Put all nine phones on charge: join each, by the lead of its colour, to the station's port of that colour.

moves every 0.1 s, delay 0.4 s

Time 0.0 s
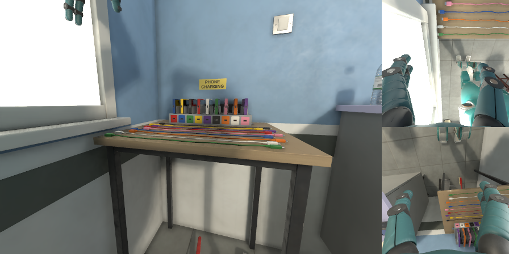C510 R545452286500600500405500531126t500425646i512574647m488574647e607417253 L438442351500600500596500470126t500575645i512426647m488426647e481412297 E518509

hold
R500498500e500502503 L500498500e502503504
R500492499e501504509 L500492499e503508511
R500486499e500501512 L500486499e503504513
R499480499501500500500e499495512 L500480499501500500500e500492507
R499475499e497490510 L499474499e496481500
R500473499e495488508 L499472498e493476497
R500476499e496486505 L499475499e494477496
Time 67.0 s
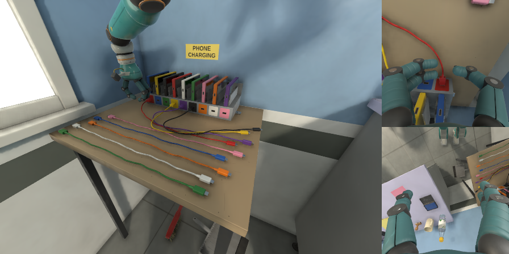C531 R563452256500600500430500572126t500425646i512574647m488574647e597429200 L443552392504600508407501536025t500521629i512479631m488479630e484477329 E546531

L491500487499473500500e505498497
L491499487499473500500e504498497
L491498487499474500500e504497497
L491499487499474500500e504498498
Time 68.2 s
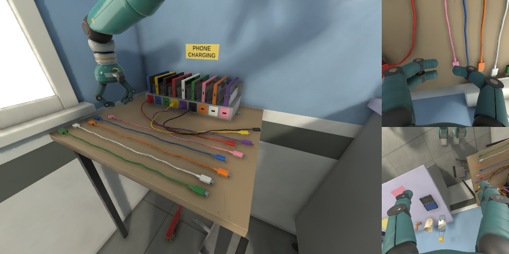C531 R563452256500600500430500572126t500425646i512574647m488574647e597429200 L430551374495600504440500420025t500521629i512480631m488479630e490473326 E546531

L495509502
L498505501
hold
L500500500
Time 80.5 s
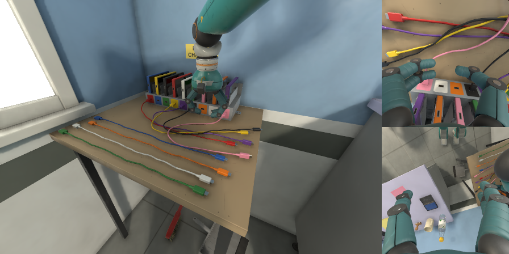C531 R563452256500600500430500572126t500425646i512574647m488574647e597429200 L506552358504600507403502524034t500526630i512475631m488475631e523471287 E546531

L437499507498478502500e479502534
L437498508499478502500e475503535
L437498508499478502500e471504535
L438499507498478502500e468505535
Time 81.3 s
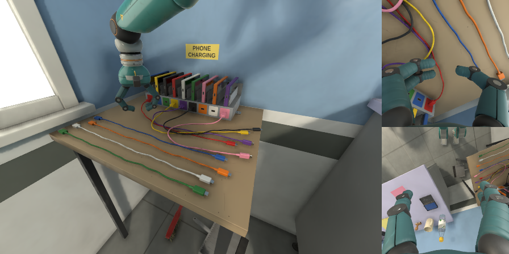C531 R563452256500600500430500572126t500425646i512574647m488574647e597429200 L453551364496600502408497461035t500527630i512475631m488475631e507472312 E546531

L465510506500490501500
L477512505500494501500
L488510504
L493508502
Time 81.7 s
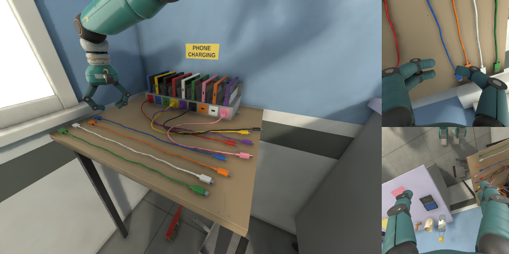C531 R563452256500600500430500572126t500425646i512574647m488574647e597429200 L423551367494600498426494433035t500527630i512475631m488475631e486476328 E546531

L497505500
hold
hold
hold
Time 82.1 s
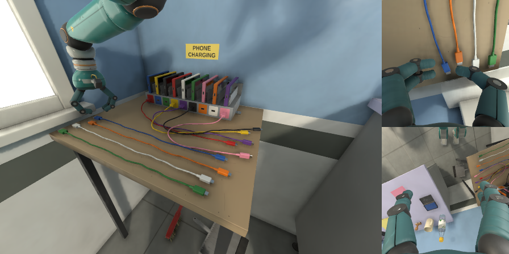C531 R563452256500600500430500572126t500425646i512574647m488574647e597429200 L414555368493600497432493427035t500527630i512475631m488475631e480479331 E546531

L500503502501501501500
L499507502502502501500
L498510502502503501500
L498511502502503502500
L498511502
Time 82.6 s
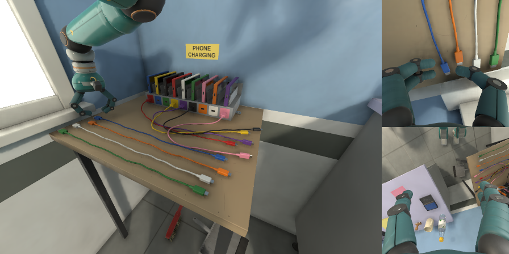C531 R563452256500600500430500572126t500425646i512574647m488574647e597429200 L414557369493600497432493427035t500527630i512475631m488475631e479481331 E546531

L499509502
L499505501
L500504500
L500504500
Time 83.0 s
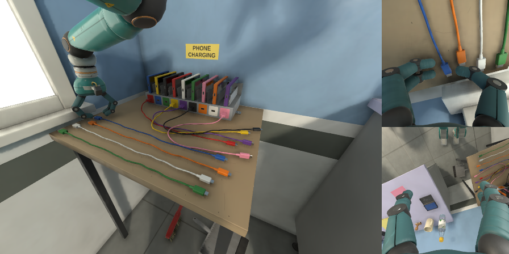C531 R563452256500600500430500572126t500425646i512574647m488574647e597429200 L413561370490600500430493429035t500527630i512475631m488475631e480483330 E546531

hold
Lt500501502
Lt500502503
hold
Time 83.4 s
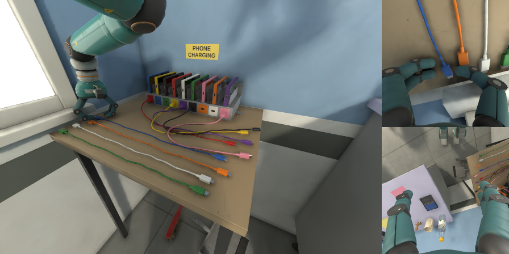C531 R563452256500600500430500572126t500425646i512574647m488574647e597429200 L412563370490599500429493430034t500526628i512475631m488475631e479485330 E546531

hold
Lt500502503
L500504500t500497502i500505500m500505500
Lt500496501
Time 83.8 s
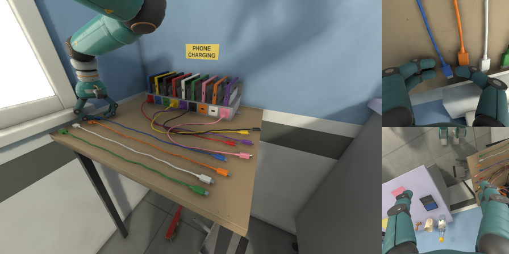C531 R563452256500600500430500572126t500425646i512574647m488574647e597429200 L412563370489599500429493430034t500526628i512475631m488475631e479485330 E546531

Li500506500m500506500
Lt500497500i500506500m500506500
Lt500497500i500505500m500506500
Lt500497500i500505500m500506500
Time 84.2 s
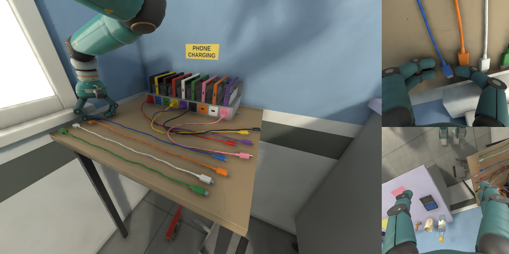C531 R563452256500600500430500572126t500425646i512574647m488574647e597429200 L412562370489599500429493430033t500525629i512476631m488476631e479485330 E546531

Lt500497500i500505500m500506500
Lt500496500i500505500m500506500
Lt500496500i500505500m500506500
Lt500495500i500505500m500506500
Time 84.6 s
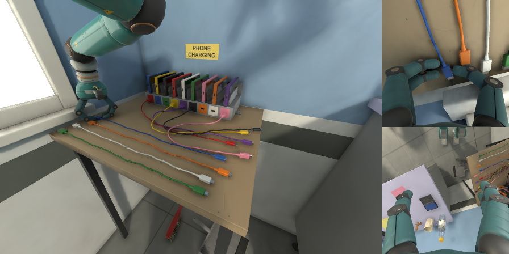C531 R563452256500600500430500572126t500425646i512574647m488574647e597429200 L412563370490600500429493430020t500521630i512483631m488484631e479485330 E546531

Lt500501499i500502500m500500499
Lt500494497i500504498m500505497
Lt500489494i500508495m500510494
Lt500485492i500511494m500513493
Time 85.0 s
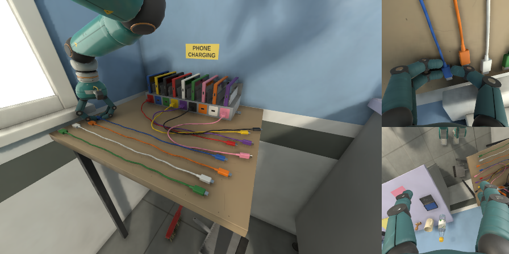C531 R563452256500600500430500572126t500425646i512574647m488574647e597429200 L412563370490600501429493430012t500518630i512488631m488489631e479485330 E546531

Li500510494
L500500500i500509495
hold
Li500509495
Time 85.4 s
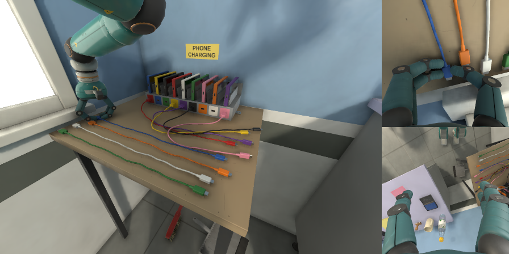C531 R563452256500600500430500572126t500425646i512574647m488574647e597429200 L412563370490600501429493430009t500517630i512491630m488490631e479485330 E546531

hold
hold
L501498499
L502495498500501500500
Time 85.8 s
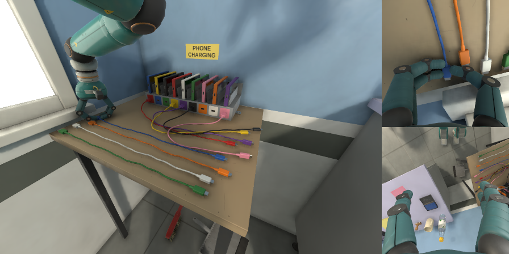C531 R563452256500600500430500572126t500425646i512574647m488574647e597429200 L412563370490600501429493430008t500516630i512492630m488489632e479485330 E546531

L503491497500503500500
L505486496500507500500
L509480495500515500500e513485497
L512476495499522500500e515483495
L513479495499525501500e517487493
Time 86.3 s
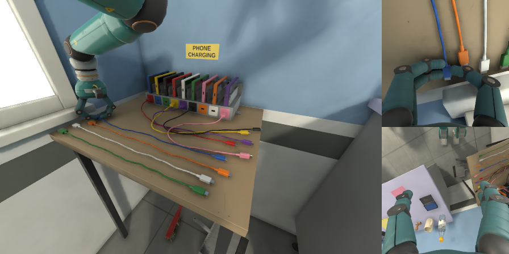C531 R563452256500600500430500572126t500425646i512574647m488574647e597429200 L413561369490600501428493431008t500516630i512492630m488489632e480484330 E546531

L513483494500526502500
L514489493500526503500
L515491493500526503500
L515493493500525504500
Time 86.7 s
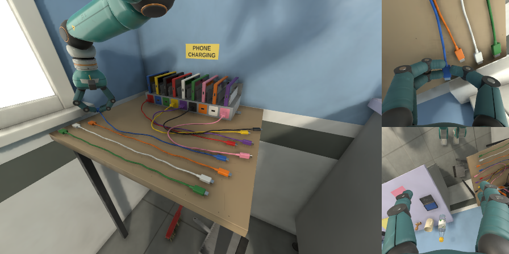C531 R563452256500600500430500572126t500425646i512574647m488574647e597429200 L417553368490600503413493451008t500516630i512492630m488489632e485479329 E546531

L515494493500525504500
L515495492500525504500e517498486
L515495493500525503500e516502485
L515497499499522502500e511532482
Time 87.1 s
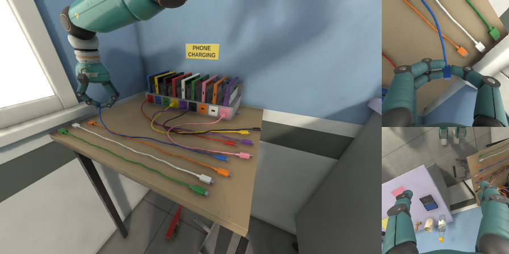C531 R563452256500600500430500572126t500425646i512574647m488574647e597429200 L423547365488599508401489489008t500516630i512492630m488489632e493476324 E546531

L516499504499519501500e500570477
L523504511498517498500e489571481
L532511527496512493500e485532498
L537515542495506490500e484498516
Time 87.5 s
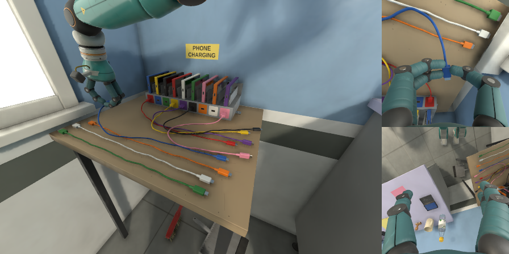C531 R563452256500600500430500572126t500425646i512574647m488574647e597429200 L430545362486598513405484526008t500516630i512492630m488489632e501477317 E546531

L536517549494500489500e480486525
L530518545495497490500e476488526
L522514535497497493500e479491520
L514510524499498496500
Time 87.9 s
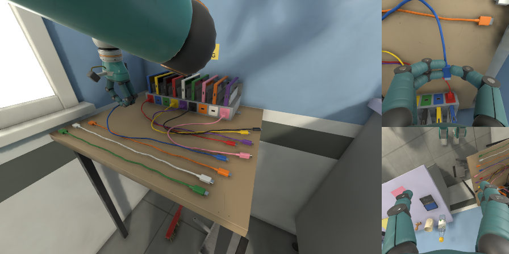C531 R563452256500600500430500572126t500425646i512574647m488574647e597429200 L445549374497600509412493547008t500516630i512492630m488490632e497499314 E546531

L509509518500498497500
L507508513
L504506509
L502504506
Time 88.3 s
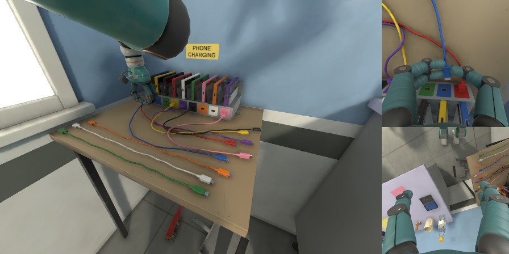C531 R563452256500600500430500572126t500425646i512574647m488574647e597429200 L455556389507600503411505545008t500516630i512492630m488490632e488495322 E546531

hold
hold
L502500502501502502500
L504499505500503505500
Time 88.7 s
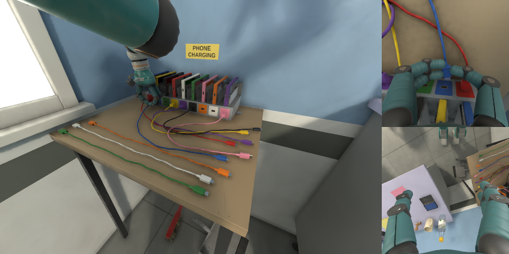C531 R563452256500600500430500572126t500425646i512574647m488574647e597429200 L457558393508600503410506544008t500516630i512492630m488490632e485495324 E546531

L505499508500505509500
L506498510501507511500
L506499509500505508500
L504500507501502503500
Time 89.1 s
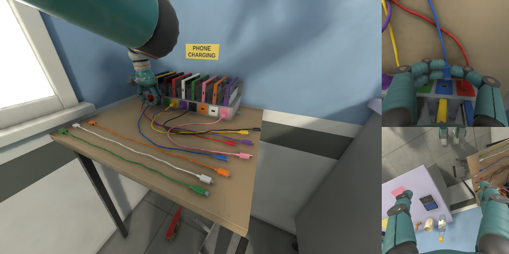C531 R563452256500600500430500572126t500425646i512574647m488574647e597429200 L458558394506600503411504545008t500516630i512492630m488490632e485495324 E546531

L502500506502501500500
L503501506503500499500
L504501506503500498500
L504501506
